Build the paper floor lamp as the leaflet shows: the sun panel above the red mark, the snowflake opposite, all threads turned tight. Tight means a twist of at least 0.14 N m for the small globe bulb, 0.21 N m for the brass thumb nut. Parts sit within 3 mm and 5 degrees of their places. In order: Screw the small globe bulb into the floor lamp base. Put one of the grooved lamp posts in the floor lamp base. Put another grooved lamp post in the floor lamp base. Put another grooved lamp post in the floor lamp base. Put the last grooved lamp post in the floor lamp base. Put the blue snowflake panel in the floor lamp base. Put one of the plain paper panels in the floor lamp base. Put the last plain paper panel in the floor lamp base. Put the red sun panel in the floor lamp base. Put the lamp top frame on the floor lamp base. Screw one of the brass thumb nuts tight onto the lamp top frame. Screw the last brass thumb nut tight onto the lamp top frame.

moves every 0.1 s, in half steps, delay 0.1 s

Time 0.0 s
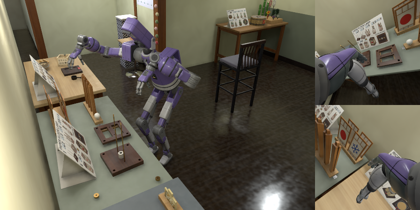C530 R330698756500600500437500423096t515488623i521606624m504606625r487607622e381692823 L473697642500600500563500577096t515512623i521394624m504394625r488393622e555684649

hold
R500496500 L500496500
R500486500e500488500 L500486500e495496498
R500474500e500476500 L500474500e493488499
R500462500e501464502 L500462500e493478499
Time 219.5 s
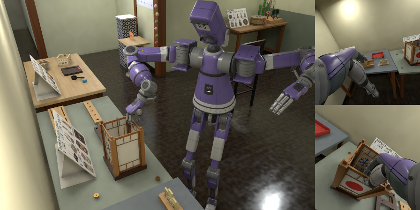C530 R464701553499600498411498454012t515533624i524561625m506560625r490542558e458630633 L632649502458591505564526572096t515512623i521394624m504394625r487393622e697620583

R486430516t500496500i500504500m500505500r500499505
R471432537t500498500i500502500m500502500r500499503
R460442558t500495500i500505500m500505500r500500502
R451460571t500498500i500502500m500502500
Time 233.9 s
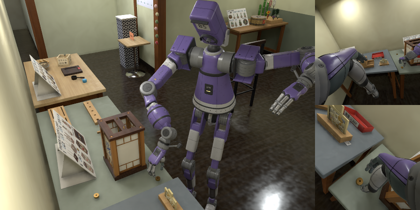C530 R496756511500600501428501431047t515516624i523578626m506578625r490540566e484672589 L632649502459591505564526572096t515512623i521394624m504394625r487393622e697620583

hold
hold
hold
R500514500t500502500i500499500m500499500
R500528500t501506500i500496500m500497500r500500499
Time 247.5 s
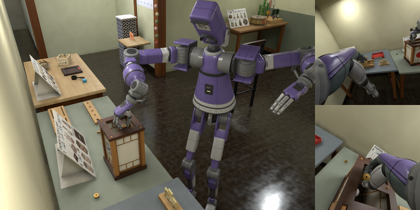C530 R452693533500600499401500483020t515527624i524562624m506562625r490543556e461631611 L632649502459591505564526572096t515512623i521394624m504394625r487393622e697620583

R497500499502614499500i499496499m500495498e540510402
R498502501502614499500
R500502500503604501500t501509498i500498500m500497499e548502416
R500502500502584499500t501501500i501500500m500499500e543490434
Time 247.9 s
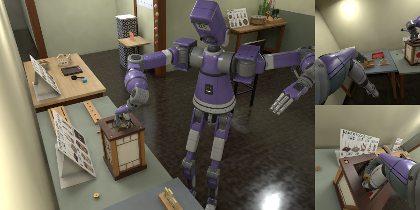C530 R452693533500600499415501553020t514527624i524562624m506562625r490543556e467633596 L632649502459591504564526572096t515512623i521394624m504394625r487393622e697620583

R500500500500542500500t501499500i500501500m500501500e525480465
R498500501500492500500t501498500i500502500m500501500
R498502501500446500500t501498500i500503500m500502500e478478533
R500500500500412500500t500497500i500504500m500503500
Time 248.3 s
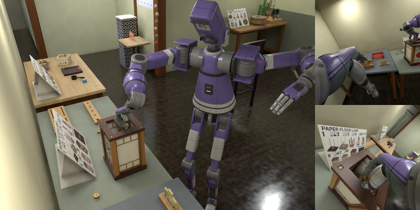C530 R452693533500600500421500561025t515524624i524564625m506564625r490543556e471629590 L632649502458591505564526572096t515512623i521394624m504394625r487393622e697620583

R501500502500394500500t500497500
R501502502499386498500
R500498500499386498500t500501500i500502501m500503500r500498504
R500500500500386500500i500502501m500503500r500499505
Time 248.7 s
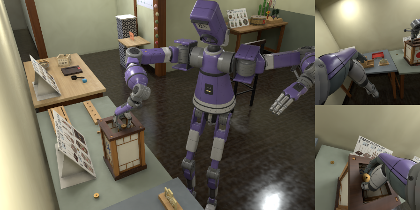C530 R452694533500600500400500494030t515522624i524567625m506567625r490543556e464626604 L632649502458591505564526572096t515512623i521394624m504394625r487393622e697620583

R502500499499388498500i500502501r500500507e475502593
R502498499499390498500r500499506
R500498500497396499500i500501500r500499505
R497496499497408499500e496502547
